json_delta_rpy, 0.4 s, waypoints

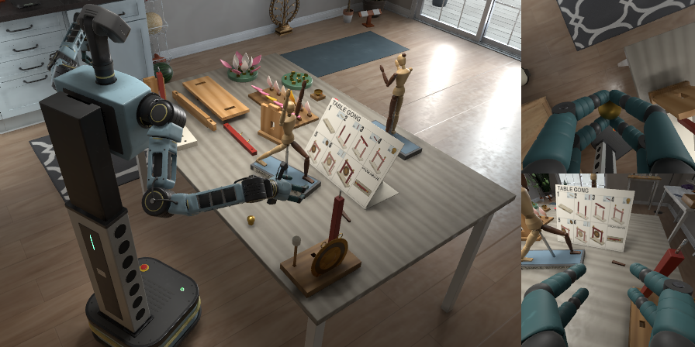R 210 -640 265, 86 -19 -47, -20 -98 3, 54, tips 19 -35 131, 19 35 131, -19 34 131, -19 -35 131. L 495 630 273, 10 12 -99, 74 -68 0, 0, tips 19 8 129, 19 -5 130, -19 -4 129, -19 8 130. Base. Camera -872 -1168 1266, 67 41 -62, 53 -85 1

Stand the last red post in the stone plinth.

{"right": {"position": {"x": -7.8, "y": -116.2, "z": -19.2}, "rotation": {"roll": 0.6, "pitch": -4.4, "yaw": -12.2}, "grip": 0.49, "thumb": {"thumb_x": 0.0, "thumb_y": -0.2, "thumb_z": 0.0}, "index": {"index_x": 0.0, "index_y": 0.7, "index_z": 0.0}, "middle": {"middle_x": 0.0, "middle_y": 0.3, "middle_z": 0.0}, "ring": {"ring_x": 0.0, "ring_y": 0.1, "ring_z": 0.0}}, "left": {"position": {"x": 0.2, "y": -0.8, "z": 0.8}, "rotation": {"roll": 0.1, "pitch": 0.0, "yaw": 0.0}, "thumb": {"thumb_x": -1.0, "thumb_y": -8.3, "thumb_z": -3.9}, "index": {"index_x": 0.0, "index_y": 14.9, "index_z": -8.0}, "middle": {"middle_x": 0.0, "middle_y": 14.1, "middle_z": -7.5}, "ring": {"ring_x": 0.0, "ring_y": -16.5, "ring_z": -8.5}}, "base": {"forward": 0.0, "left": -0.1, "turn_left": 0.0}}
